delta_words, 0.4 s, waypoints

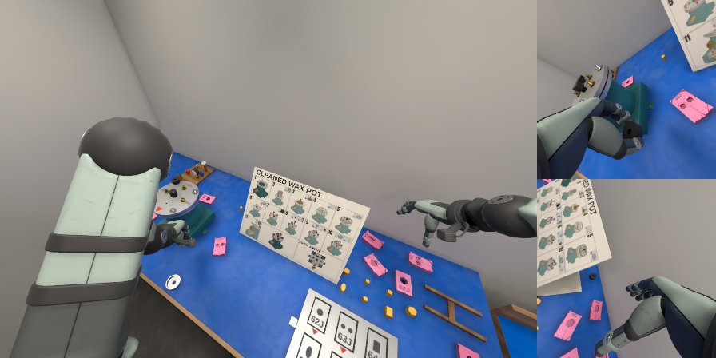R 395 426 275, 1 100 -1, -8 1 100, 81, tips 13 -10 103, 18 89 104, 3 90 105, -11 90 102. L -291 570 316, 0 100 0, 19 0 -98, 23, tips 13 -21 104, 20 -56 105, 6 -58 105, -9 -35 48. Base. Camera 1502, 0 67 74, 100 0 0

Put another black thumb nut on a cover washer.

R right 0 L left 27 up 81 away 46 tipaway 0 close 15t501483495i499508498m499509497r500499499 B500500500
